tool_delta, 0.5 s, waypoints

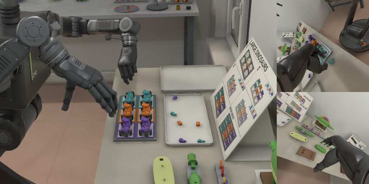R -138 493 891, 0 100 0, 99 0 -12, 96, tips 15 -12 123, 21 106 124, 4 106 125, -13 107 122, -28 104 102. L -69 761 1599, 18 98 -6, 32 0 95, 11, tips 16 -28 124, 16 -65 125, 6 -44 74, -10 -40 66, -22 -39 59. Base. Camera 827, -2 46 89, 100 4 0

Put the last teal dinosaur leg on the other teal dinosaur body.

R500499500 L508498526500429500504t500502500i500498500m500500501r500500501l501500500 B500500500
